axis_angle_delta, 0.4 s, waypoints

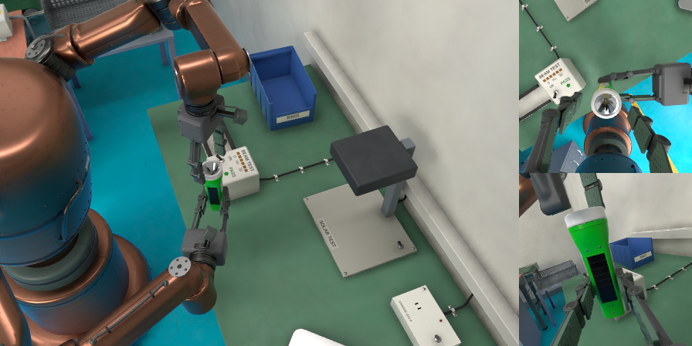R 594 -2 914, -9 99 -7, 100 9 0, 35. L 592 4 1036, -1 0 -100, -28 -96 0, 80. Camera 863 -697 1950, -13 60 -79, 98 18 -3

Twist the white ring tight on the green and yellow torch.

right position: 0.3 -0.4 -0.7; rotation: -0.94 -0.29 0.19 5.2; gripper: 0.0
left position: -0.1 6.8 4.1; rotation: 0.00 0.00 1.00 16.2
